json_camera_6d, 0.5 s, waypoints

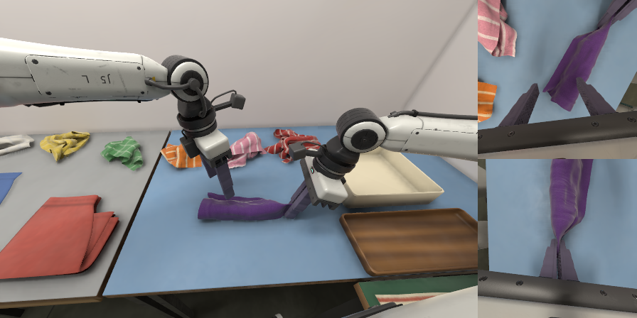R 136 140 456, -26 73 63, 8 -64 77, 4. L -49 60 447, 15 72 68, 56 50 -66, 80. Base. Head -15 42. Camera 427, 0 -74 -67
{"right": {"position": [0.136, 0.140, 0.456], "rotation": [-0.962, -0.251, -0.105, 0.082, -0.637, 0.767], "gripper": 0.004}, "left": {"position": [-0.049, 0.060, 0.447], "rotation": [0.818, -0.472, 0.328, 0.556, 0.505, -0.660], "gripper": 0.080}, "base": [0.000, 0.000, 0.000], "head": [-0.263, 0.732]}

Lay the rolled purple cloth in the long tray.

{"right": {"position": [0.136, 0.140, 0.456], "rotation": [-0.963, -0.250, -0.105, 0.082, -0.637, 0.767], "gripper": 0.003}, "left": {"position": [-0.101, 0.084, 0.435], "rotation": [0.969, -0.179, -0.169, -0.001, 0.683, -0.730], "gripper": 0.080}, "base": [0.000, 0.000, 0.000], "head": [-0.264, 0.732]}
